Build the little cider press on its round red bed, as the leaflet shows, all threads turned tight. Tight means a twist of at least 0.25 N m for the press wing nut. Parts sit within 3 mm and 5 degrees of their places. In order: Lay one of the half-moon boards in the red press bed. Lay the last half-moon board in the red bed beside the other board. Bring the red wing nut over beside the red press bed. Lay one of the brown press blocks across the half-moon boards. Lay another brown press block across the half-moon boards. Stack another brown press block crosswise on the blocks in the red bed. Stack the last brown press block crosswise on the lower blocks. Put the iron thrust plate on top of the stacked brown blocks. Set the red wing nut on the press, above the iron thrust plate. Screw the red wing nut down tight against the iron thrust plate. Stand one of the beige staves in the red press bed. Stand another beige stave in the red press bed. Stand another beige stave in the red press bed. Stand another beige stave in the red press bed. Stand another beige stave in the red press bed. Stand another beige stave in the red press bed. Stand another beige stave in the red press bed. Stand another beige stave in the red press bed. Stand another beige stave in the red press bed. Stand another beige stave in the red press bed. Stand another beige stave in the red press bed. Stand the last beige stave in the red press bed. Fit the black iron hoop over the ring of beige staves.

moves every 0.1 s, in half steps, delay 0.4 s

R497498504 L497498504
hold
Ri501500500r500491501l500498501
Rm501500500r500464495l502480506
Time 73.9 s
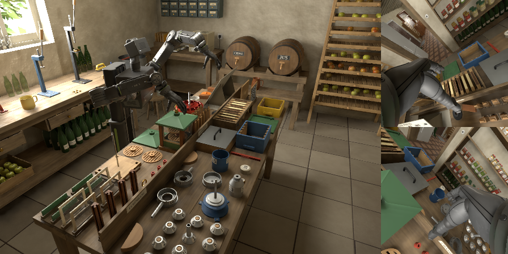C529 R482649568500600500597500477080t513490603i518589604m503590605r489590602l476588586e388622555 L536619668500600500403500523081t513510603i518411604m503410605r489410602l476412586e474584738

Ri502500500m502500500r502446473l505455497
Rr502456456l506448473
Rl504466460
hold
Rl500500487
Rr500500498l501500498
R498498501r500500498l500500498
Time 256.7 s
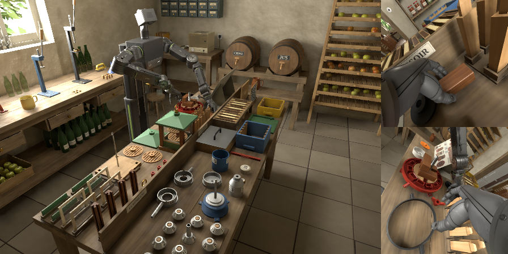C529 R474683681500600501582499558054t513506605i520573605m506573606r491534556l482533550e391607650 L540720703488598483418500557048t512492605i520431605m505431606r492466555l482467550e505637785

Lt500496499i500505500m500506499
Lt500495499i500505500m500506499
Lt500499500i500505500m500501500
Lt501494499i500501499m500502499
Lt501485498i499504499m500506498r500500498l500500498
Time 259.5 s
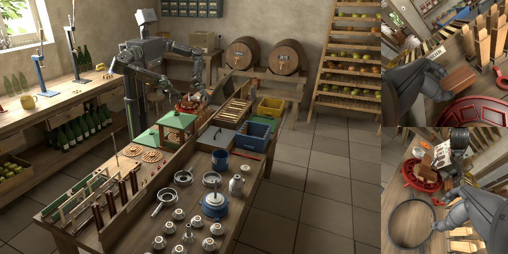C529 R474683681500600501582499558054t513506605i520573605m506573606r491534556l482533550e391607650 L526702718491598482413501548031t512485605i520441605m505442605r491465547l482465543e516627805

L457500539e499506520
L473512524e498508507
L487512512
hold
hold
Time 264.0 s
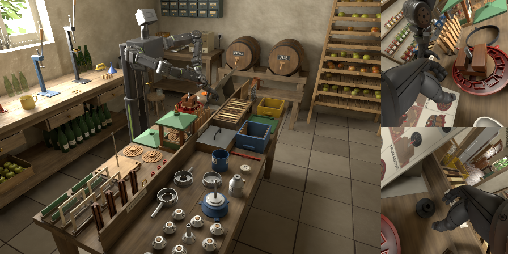C529 R545697718499600501599501512054t513506605i520573605m506573606r491534556l482533550e457623684 L517680761495600500475499597047t512491605i520432605m505431606r492466555l482468549e514600847

R500498500499502499500 L525514577501506499500
L515508549
hold
hold
R496498498
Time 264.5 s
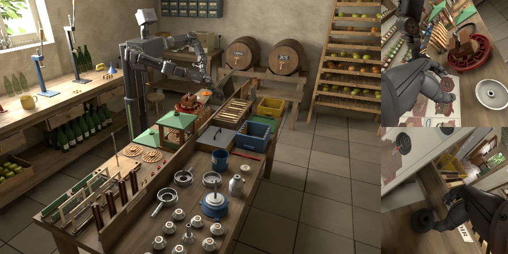C529 R553698722500600500600500506054t513506605i520573605m506573606r491534556l482533550e463626697 L525682782500600499497501600047t512491605i520432605m505431606r492466556l482467550e504606867

hold
hold
hold
hold
R494498497 L496498496
R495498494 L495498494
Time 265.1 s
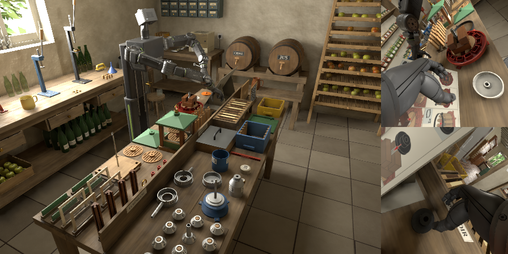C529 R553698722500600500600500506054t513506605i520573605m506573606r491534556l482533550e463626697 L527683786500600500498500600047t512491605i520432605m505431606r492466556l482467550e501608871

hold
hold
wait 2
R494500500 L497500500
R494510500e500514503 L497510500e501512499
R496526498e500530503 L497526500e503528497
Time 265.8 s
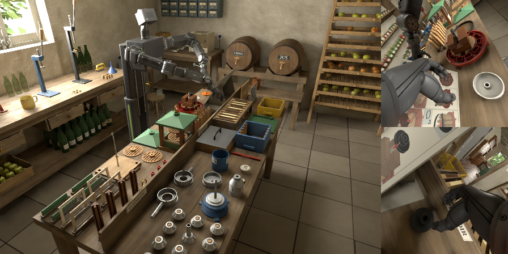C529 R553698721500600500600500505054t513506605i520573605m506573606r491534556l482533550e463626697 L527683786500600500498500600047t512491605i520432605m505431606r492466556l482467550e501608870

R497546500e501550504 L496546498e503546497
R497560500e501564507 L496562498e504558496
R497568500e501568507 L497568500e504562496
R497566500e500568506 L497566500e504562496
R496558498e500564503 L497558500e501562499
R496544498e500554497 L496544498e499556501
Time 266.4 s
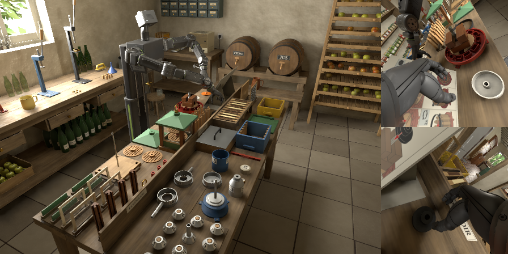C529 R553703721500600500600500506054t513506605i520573605m506573606r491534556l482533550e463630697 L527688786500600500498500600047t512491605i520432605m505431606r492466556l482467550e501611870

R496526498 L496526498
hold
hold
hold
hold
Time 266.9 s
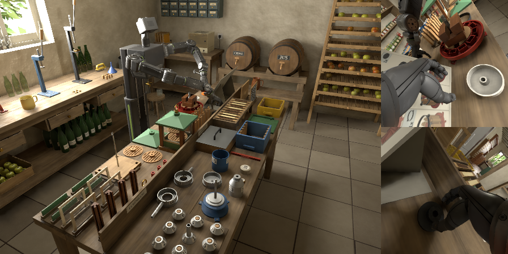C529 R553714721500600500600500505054t513506605i520573605m506573606r491534556l482533550e463642697 L527700786500600500498500600047t512491605i520432605m505431606r492466556l482467550e501623870

R496504501
R496508501
R494516500
R494522500t500502500i500498500m500497500
R496526498t500504500i500495500m500495500
R496528498m500495500
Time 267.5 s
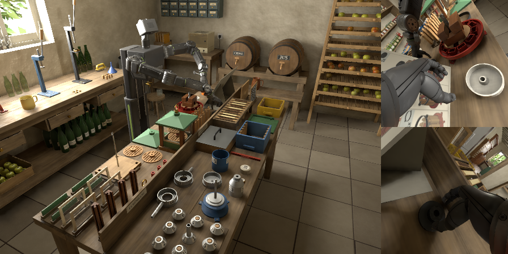C529 R553716721500600500600500505054t513506605i520573605m506573606r491534556l482533550e463644696 L527700786500600500498500600047t512491605i520432605m505431606r492466556l482467550e501625870

R496524498t499504500i500495500m500495500
R496518498t499504500i500495500m500495500
R497510500t500504500i500495500m500494500
Rt500504500i500495500m500494500
Rt500504500i500495500m500499500
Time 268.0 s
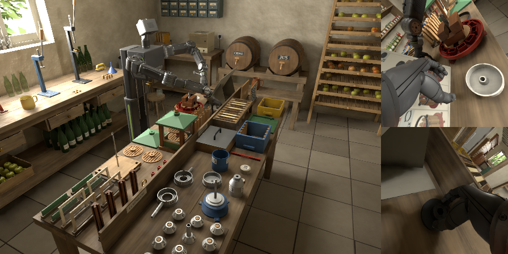C529 R553720721500600500600500505046t513509605i520568605m506568606r491534556l482533550e463647698 L527700786500600500498500600047t512491605i520432605m505431606r492466556l482467550e501625870

Rt500504500i500499500
R494498500i500498500m500496499
Rt501516497i499492498m500490497r500500498l500500499
Rt502526493i499486497m499485495l501500498
Rt503529491i498485496m499485495r500500497
Rt503527492l501501498
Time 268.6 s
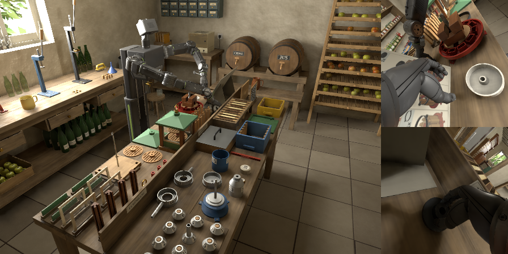C529 R553722721500600500600500506036t512514605i520562606m505563606r491534556l482533550e463649700 L527701786500600500498500600047t512491605i520432605m505431606r492466556l482467550e501625870

Rt502521494i499488497m500488496r500500498l501500498
Rr500500498l500500498
Rr500500498l500500498
Rm500489497r500500498l500500498
hold
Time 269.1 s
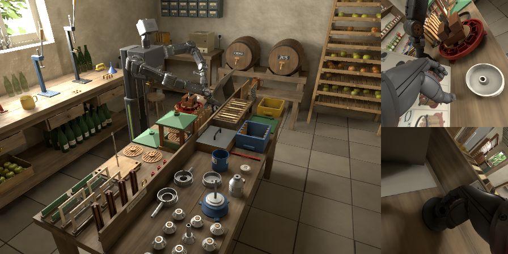C529 R553722721500600500600500506032t513516605i519561605m505560605r492534553l483533547e463649700 L527701786500600500498500600047t512491605i520432605m505431606r492466556l482467550e501625870

Rr500500498l500501498
hold
R496494501 L497494500
R496480501r500501499l500501499e501482504 L497482500e503484497
R496462498e503464503 L497462500e501468499
R496440498t502523494m499488496r500501499e501446499 L496444498e501452499
R494432500t502526493i498486497m499487495r500501499e500442497 L496436498e500446500
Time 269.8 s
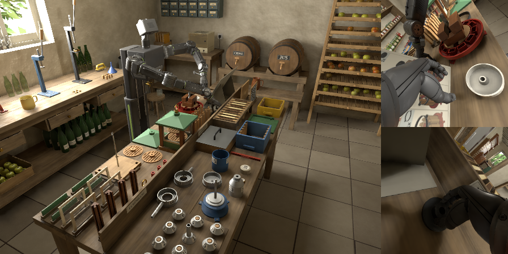C529 R553722721500600500600500506032t513515604i520560605m505560605r492534549l482534544e463649700 L527701786500600500498500600047t512491605i520432605m505431606r492466556l482467550e501625870

R494430500t502528492m499486495e500440497 L496436498e501446499
R496436501t503530490i498484496m500485494r500501499e501444501 L496442498e503446497
R497442500e500448503 L497446500e503448497
R497450500e501454507 L497454500e504452496
R494464500e500466511 L497468500e507458493
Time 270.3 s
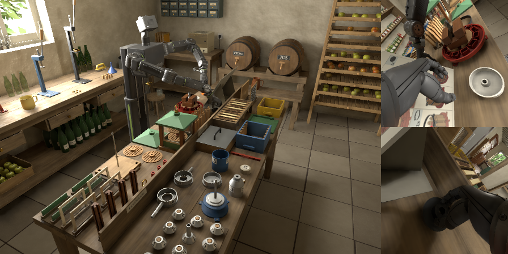C529 R553714721500600500600500505032t513515604i520560605m505560606r492535547l482535543e463642699 L527692786500600500498500600047t512491605i520432605m505431606r492466556l482467550e500619871

Re501482510 L496482498
R494490500
hold
hold
hold
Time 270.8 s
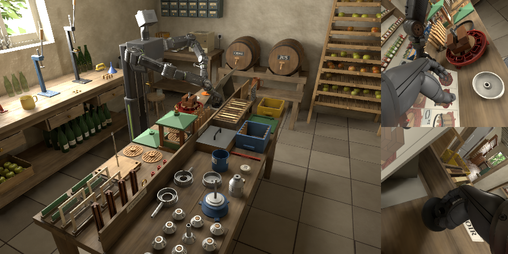C529 R553705721500600500600500506032t513516604i521560605m506560605r492536547l482535543e463632699 L527684786500600500498500600047t512491605i520432605m505431606r492466556l482467550e500610871

R483486502
R467476506
R441458513
R420442519
R400430524
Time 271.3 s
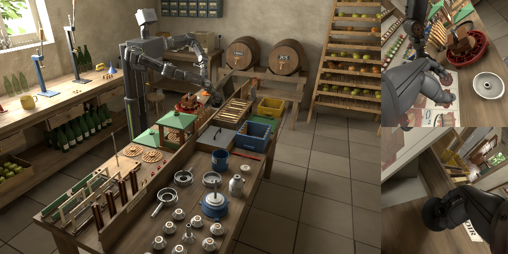C529 R553705721500600500600500506032t513516604i521560605m506560605r492536547l482535543e463631700 L527683786500600500498500600047t512491605i520432605m505431606r492466556l482467550e501608870

R387422528e460438415
R383418529500500500500
R380416529
R380418529
R378418530e457452447
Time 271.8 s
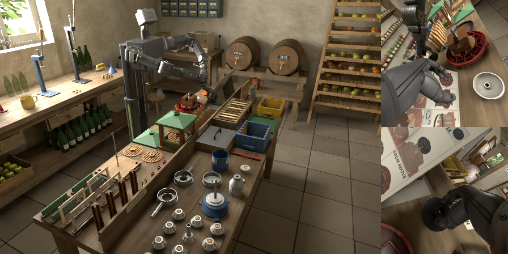C529 R541697724500600500600500505032t513516604i521560605m506560605r492536547l482535543e459624687 L527683786500600500498500600047t512491605i520432605m505431606r492466556l482467550e501608871

R378424530e461460457
R380436529e465464465
R387460528e470478470
R401482523 Le503498497
R427502518
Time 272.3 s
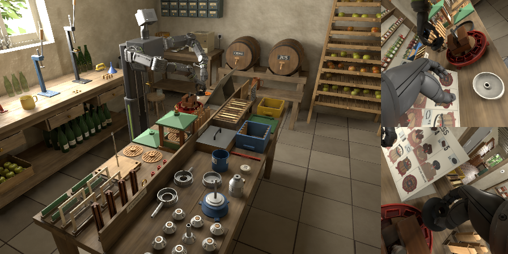C529 R518682730501600500600499505032t513516604i521560605m506560605r492536547l482535543e450614673 L527683786500600500498500600047t512491605i520432605m505431606r492466556l482467550e501608871

R453508511
R474510505
hold
L497498500
hold
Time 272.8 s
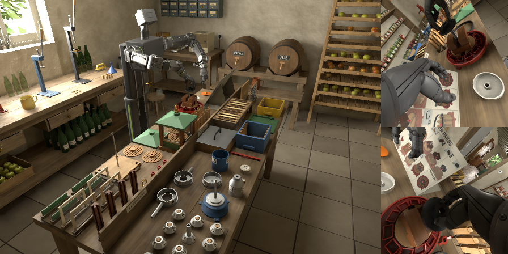C529 R500676735501600500600499505032t513516604i521560605m506560605r492536547l482535543e444610668 L527683786500600500498500600047t512491605i520432605m505431606r492466556l482467550e501608871

hold
R497498500
R499500499
R500504497
R500506497
R500508497
R499512499500500497500
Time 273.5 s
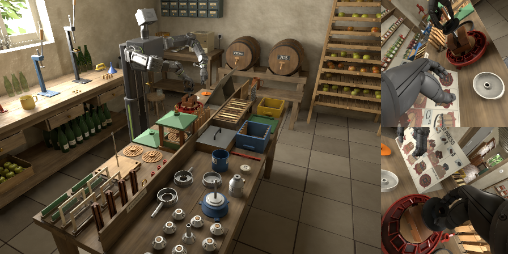C529 R498678735500600500600500505032t513516604i521560605m506560605r492536547l482535543e444611667 L527683786500600500498500600047t512491605i520432605m505431606r492466556l482467550e501608870

R497518500
R497524500
R497530500
R497534500
R497532500
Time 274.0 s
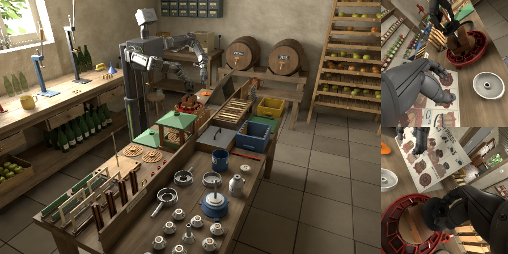C529 R499680735501600500600499506032t513516604i521560605m506560605r492536547l482535543e444613668 L527683786500600500498500600047t512491605i520432605m505431606r492466556l482467550e501608870

R496528498
R496520498
Ri497483495
R497504500
hold
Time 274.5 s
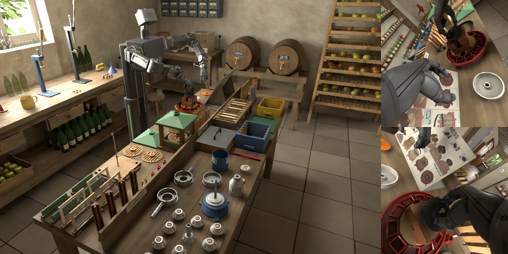C529 R499686735501600500600499505032t513516604i521560605m506560605r492536547l482535543e444617668 L527683786500600500498500600047t512491605i520432605m505431606r492466556l482467550e501608870

hold
hold
R497498500t502523494i499487497m500489496
Rt501508499i500496499m500496499
Rt500499500i500501500m500501500
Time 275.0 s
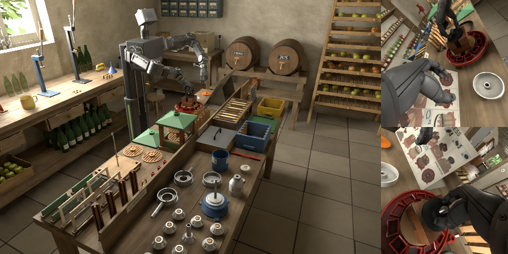C529 R499689735501600500600499505032t513516604i519560605m505560605r492536547l482535543e444620668 L527683786500600500498500600047t512491605i520432605m505431606r492466556l482467550e501608870

Rt500499500m500501500
R496490498t500499500i499502500m500502500
R496482498t500498500i500502500m500502500
R496464498t500496500i500506500m500506500r500500501l500500501
R497454497t500493500i500508500m500508500r500498503l501498502e499464493
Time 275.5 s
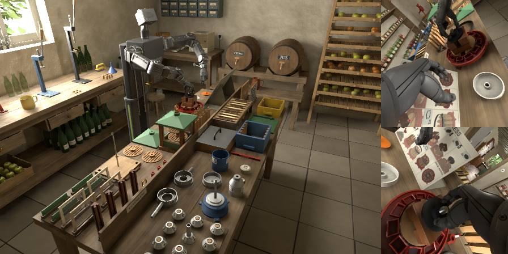C529 R499689735501600500600499505035t513514605i520562606m505561606r492536547l482535543e444620668 L527683786500600500498500600047t512491605i520432605m505431606r492466556l482467550e501608870

R499456487500498500500t500495500i500506500r500499505l500498504
R501470475500494500500t499500500i500501500m500502500r500499503l500499503
R503500451500488500500i500499500r500500502l500500502
R506530427500482500500r500501503l500500501
R510556407500478500500t500501500r500500503l500500501
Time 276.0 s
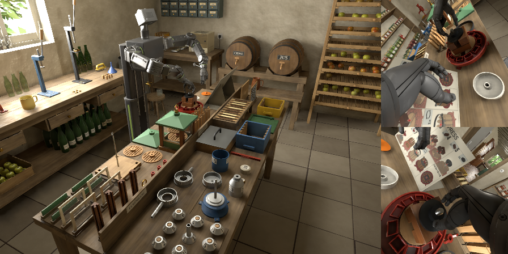C529 R499684735501600500600499506047t513508605i520569606m506568606r492534549l482534544e444617668 L527683786500600500498500600047t512491605i520432605m505431606r492466556l482467550e501608870

R510572396500476500500l500500501
R512578391500474500500r500500502l500500501
R512582391500474500500l500500501e471502483
R512582391500474500500r500500501l501500503
R510582396500474500500
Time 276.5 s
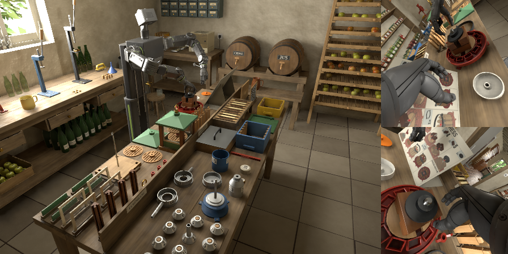C529 R500687723501600500599499515047t512509605i520569606m506569606r492534554l482533547e437614663 L527683786500600500498500600047t512491605i520432605m505431606r492466556l482467550e501608870

R510576407499478499500
R509570421499482499500
R505556446499488499500
R501540469
R501524486
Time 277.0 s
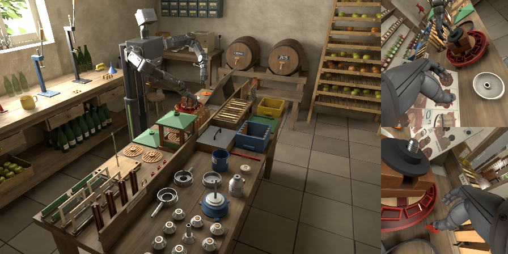C529 R503703703500600500595500533047t512509605i520569606m506569606r492534555l482533550e431615659 L527683786500600500498500600047t512491605i520432605m505431606r492466556l482467550e501608870

hold
hold
hold
hold
hold
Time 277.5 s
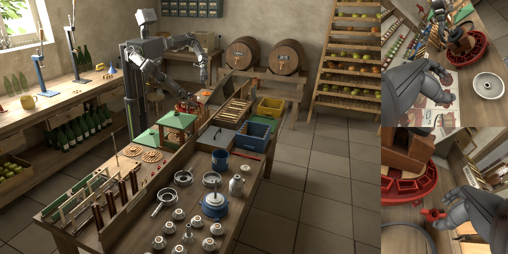C529 R504712694500600500592500539047t512509605i520569606m506569606r492534555l483533550e435616661 L527683786500600500498500600047t512491605i520432605m505431606r492466556l482467550e501608870

hold
R497498503
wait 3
R499506501
R497512500500498500500
R497524500
R497534500t500503500i500498500m500496500
R497542500t500505500i500496500m500494500
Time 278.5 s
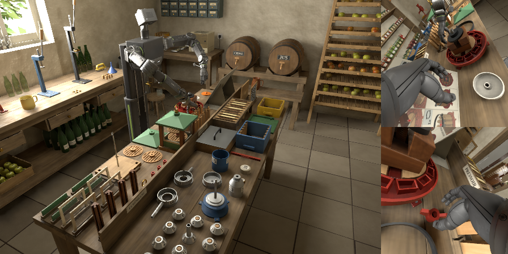C529 R504713694500600500592500539047t512509605i520569606m506569606r492534555l483533550e435616662 L527683786500600500498500600047t512491605i520432605m505431606r492466556l482467550e501608870

R497542500i500495500m500494500
R497536500t500504500i500495500m500494500
R497526500t500504500i500494500m500494500
R497516500t500504500i500494500m500494500
Rt500504500i500494500m500499499
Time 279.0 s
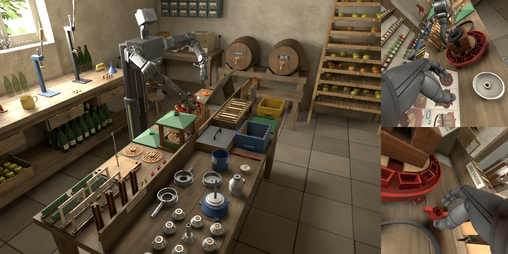C529 R504718694500600500592500540040t512512605i520567606m505565606r492534555l483533550e436620663 L527683786500600500498500600047t512491605i520432605m505431606r492466556l482467550e501608870

Rt500505500i500494500m500500499
Rt500500499i500494500
Rt501508499i500495499m500494499l500500499
Rt502517496i499492497m499490497r500500497l500500498
Rt502518496
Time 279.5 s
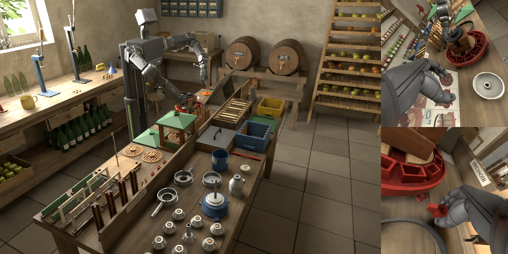C529 R504723694500600500592500540029t513517605i520559606m506559606r492534555l483533550e437624664 L527683786500600500498500600047t512491605i520432605m505431606r492466556l482467550e501608870

Rl500500498
Rt501517496i499492498m500492498r500500498l500500498
Rr500500498
Rr499500498l501500498
hold
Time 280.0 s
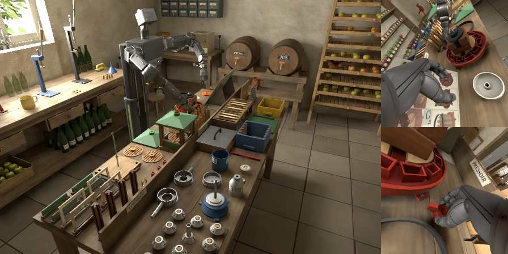C529 R504723694500600500592500540026t513518604i520556605m505557605r492534553l482533549e437624664 L527683786500600500498500600047t512491605i520432605m505431606r492466556l482467550e501608870

Rm500491497r500500498l500500498
hold
R497498500
R497492500r500501498l500501498
R499484501
R497466506
R497448511500502500500
R493426525500504500500t500517496r499501499l500501499
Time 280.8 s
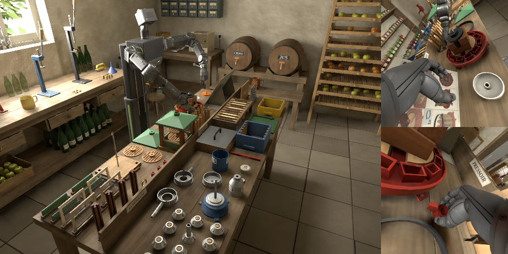C529 R504723694500600500592500540025t513518604i520556605m505557605r492534549l482533545e437624664 L527683786500600500498500600047t512491605i520432605m505431606r492466556l482467550e501608870

R491408538500506500500
R488394555500508500500t500519495i499491498m500490497
R487386563501508499500t501521494i498490497m500489496r500501500e484452485
R486382570501510499500t501523493i498489497m500488495e492446491
R486382573500510500500e499446496
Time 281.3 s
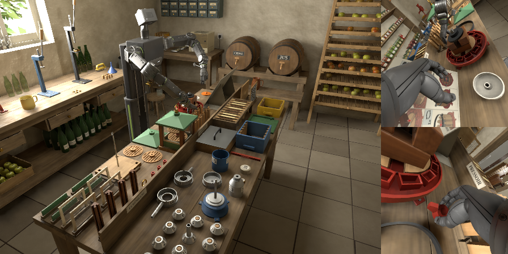C529 R504716695500600500592500539025t513518605i520556605m505557605r492535547l482534543e435620662 L527683786500600500498500600047t512491605i520432605m505431606r492466556l482467550e501608870

R485388579501510501500e504452502
R485398587501510501500e517464509
R482416601501510501500e533476518
R481432610500510500500e547486530 Le506498497
R483454608500508500500e555498536
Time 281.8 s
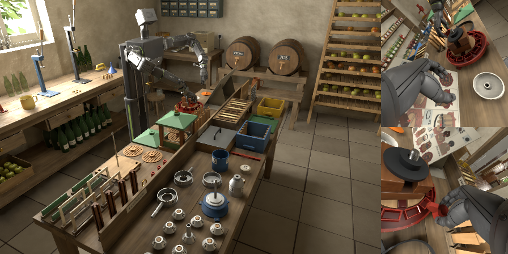C529 R502695707501600500594499533025t513519604i520556605m505557605r491536547l482535542e431611659 L527683786500600500498500600047t512491605i520432605m505431606r492466556l482467550e501608870

R485472596501508499500e555506539
R487486569
R490498542
R492502521
R494502508
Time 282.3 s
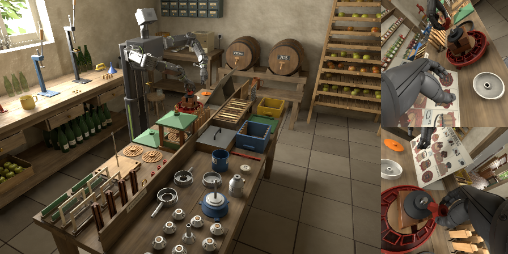C529 R500680726500600499596500527025t513519604i520556605m505557605r491536547l482535542e437606662 L527683786500600500498500600047t512491605i520432605m505431606r492466556l482467550e501608870

hold
hold
hold
R499500501499498499500
R499500501500494497500
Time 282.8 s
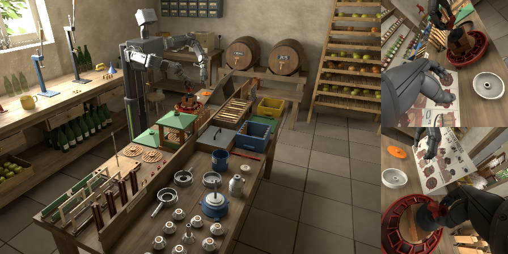C529 R498679735500600500597500524025t513519604i520556605m505557605r491536547l482535542e442608666 L527683786500600500498500600047t512491605i520432605m505431606r492466556l482467550e501608870

R498502504500492494500
R498504504499490493500
R497508503499490493500
R497508503
R496508501
R497506500
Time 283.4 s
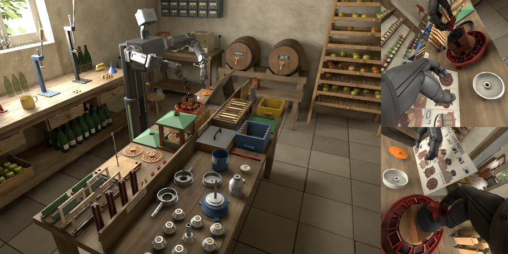C529 R498679735502600500596498527025t513519604i520556605m505557605r491536547l482535542e442608666 L527683786500600500498500600047t512491605i520432605m505431606r492466556l482467550e501608870

hold
hold
hold
hold
Rt501512498i499495499m500493498
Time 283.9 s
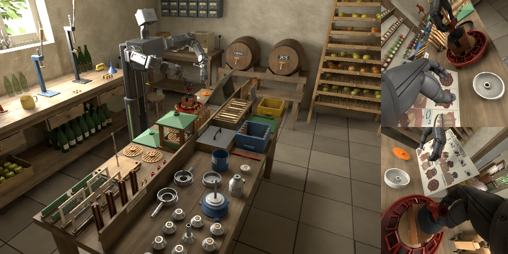C529 R499681736505600500595496531025t513519604i520556605m505557605r491536547l482535542e442610666 L527683786500600500498500600047t512491605i520432605m505431606r492466556l482467550e501608870

Rt501500500i500500501m500499500
Rt500499500i500501500m500501500
R496500501500500497500t500499500i500502500m500502500
R496494501503500492500t500498499i500502499m500502499
R494488500508498482500t500498500i500503500m500503500
R493478501513498467500t501493500i500510500m500508500r500498502l500499503
R489470502518498454500t501489500i500515500m500512500r500499503
R487470501518500454500t501485500i500518500m500516500r500498506l501498505
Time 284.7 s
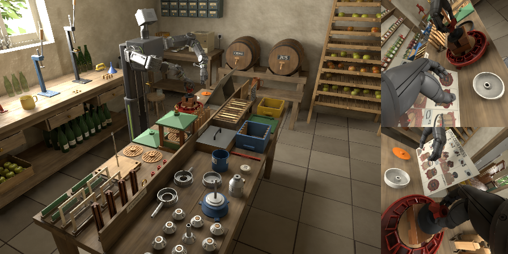C529 R499681736505600500595495531029t511517605i520557606m505559606r491536547l482535542e442610666 L527683786500600500498500600047t512491605i520432605m505431606r492466556l482467550e501608870

R489474502514500460500t501483500i500518500m500517500r500500504l500499502
R496482517511500474500t501483499i500515500m500518500r500500502e480538496
R506490533i500510499r500500502l500500501e511526512
R524494546i500506499e541512527
R543496550i500503499
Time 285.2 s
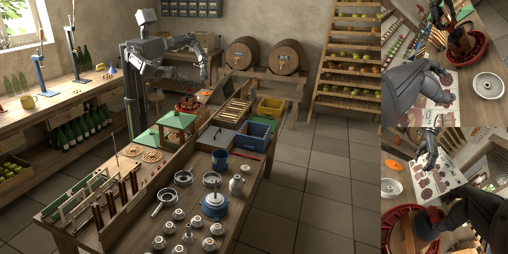C529 R498676737527596509591471530058t512503604i520574606m505574606r492534551l482533546e434618661 L527683786500600500498500600047t512491605i520432605m505431606r492466556l482467550e501608870

R561496537r500500502l501500501
R570496517l501500501
R571494489l500500501
R564494466t499503501l500500501e513478505
R545496445t497504501l500500501
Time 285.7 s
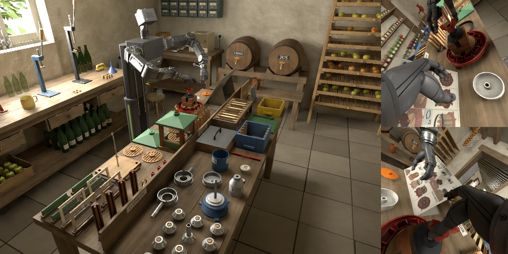C529 R502675744535593512588463529080t513489603i520588605m505589606r492534554l482533548e435624663 L527683786500600500498500600047t512491605i520432605m505431606r492466556l482467550e501608870

R523496433t496504501r500499500
R494496432t495503501
R469496439499500499500t494502500
R447498460t493500500
R431498482t495498499e453500473
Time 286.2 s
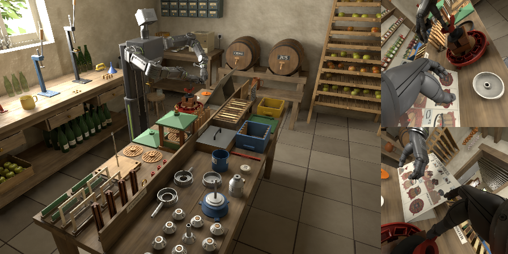C529 R515674740535593512588463529080t516489603i520587605m505589606r492534555l482533549e441621666 L527683786500600500498500600047t512491605i520432605m505431606r492466556l482467550e501608870

R429500511e471510486
R438500536t499494498e494512500
R457502556
R479500568t502494498
R508500568t504495499
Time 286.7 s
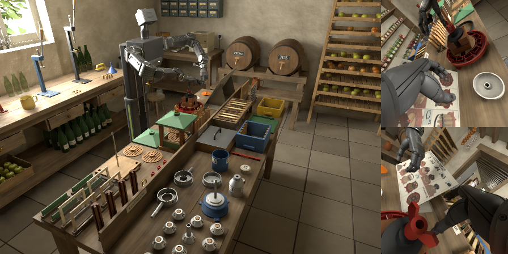C529 R508674732536593511588462529080t510495605i520587605m505589606r492533555l482533550e432620660 L527683786500600500498500600047t512491605i520432605m505431606r492466556l482467550e501608870

R533500562t506497500
R554500540t506499500
R564498517t506502501e544490530
R564498487t505504502
R557498464t503505503
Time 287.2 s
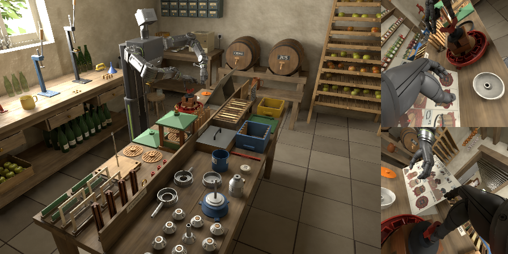C529 R503674742536593511588463529080t508487602i520587605m505589606r492533555l482533550e435623663 L527683786500600500498500600047t512491605i520432605m505431606r492466556l482467550e501608870

R538500444t501506503
R516500431t499506502
R486500431t497505502
R462500438t495504501e444488459
R441500456t493502500
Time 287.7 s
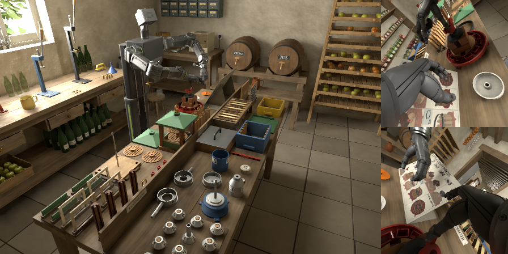C529 R515674743535593512588463529080t517486602i520587605m505589606r492533555l482533550e442622668 L527683786500600500498500600047t512491605i520432605m505431606r492466556l482467550e501608870

R430500480t493498499
R429500511t493495498
R436502534t495493498
R455502555t497492498
R480500567t500493498e541522530
